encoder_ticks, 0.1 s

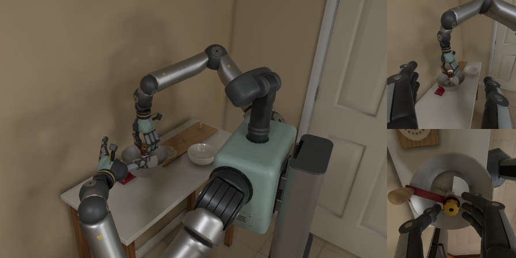R joints 130 19 -128 95 -63 35 -8, 561 -131 216, 0 1 -100, -98 19 0, 40, tips 0 -30 145, 23 28 146, 0 28 147, -23 28 146. L joints 19 44 18 132 -66 25 156, 450 141 378, 28 -96 -7, -94 -26 -21, 126, tips 0 76 145, 23 -74 147, 0 -74 147, -23 -74 147. Torso joints 721. Base. Camera -158 891 1010, 38 -78 -49, -89 -45 4
3525,2267,591,3126,1326,2450,1963,40,0,-30,145,23,28,146,0,28,147,-23,28,146,2268,2554,2251,3549,1292,2332,3819,126,0,76,145,23,-74,147,0,-74,147,-23,-74,147,721,0,0,2048

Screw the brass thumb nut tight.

3530,2260,582,3129,1333,2451,1650,40,0,-30,145,23,28,146,0,28,147,-23,27,147,2265,2553,2252,3549,1292,2333,3816,126,0,76,145,23,-74,147,0,-74,147,-23,-74,147,722,0,0,2048
